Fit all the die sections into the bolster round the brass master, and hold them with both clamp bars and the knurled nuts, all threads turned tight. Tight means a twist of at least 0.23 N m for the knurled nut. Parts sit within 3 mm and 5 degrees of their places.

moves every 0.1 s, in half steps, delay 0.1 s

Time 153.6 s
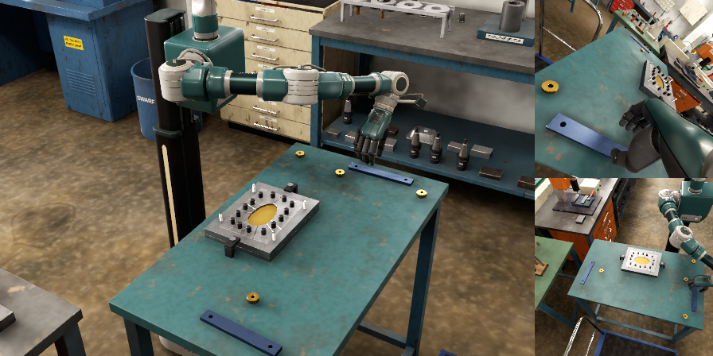C533 R572738647500600499445499416039t515520624i521574625m504574626r487575621l472577609e514674632

R499528497
hold
hold
hold
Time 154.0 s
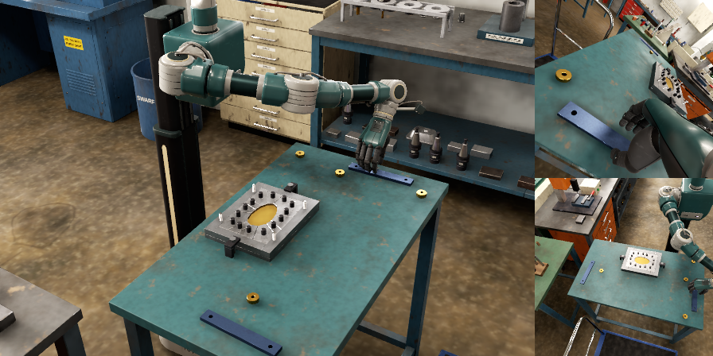C533 R574744647501600499450499413039t515520624i521574625m504574626r487575621l472577609e513679634

hold
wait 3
R496500501
hold
hold
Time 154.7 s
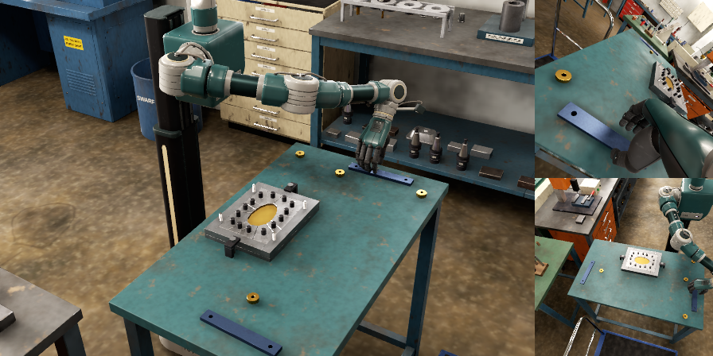C533 R574744647502600499450500413039t515520624i521574625m504574626r487575621l472577609e513679633

hold
R497510501e501516504
R497520501e500522506
R497524503e501520509
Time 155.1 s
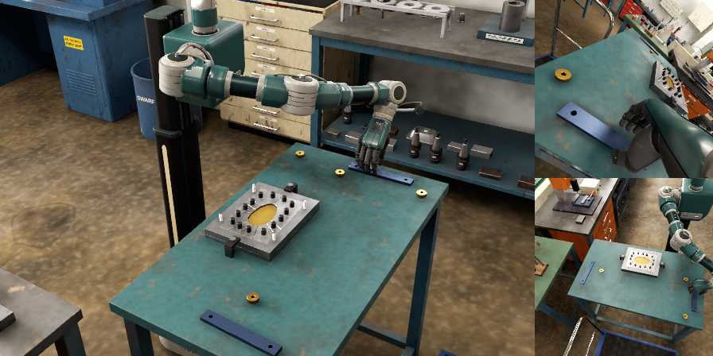C533 R573746647501600499450500413039t515520624i521574625m504574626r487575621l472577609e513680633

R499518502500500500500
R497514501
R498508499
hold
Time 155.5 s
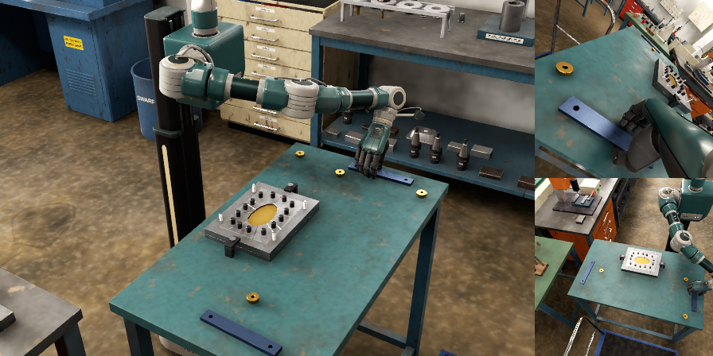C533 R573749647501600499450500413040t515520624i521574625m504574625r487575621l472577609e513683634

hold
Rt500502500i500498500m500497500r500497500l500498500
Rt500505500i500496500m500495500r500495500l500496500
Ri500496500m500495500l500496500
Ri500496500m500495500r500495500l500495500
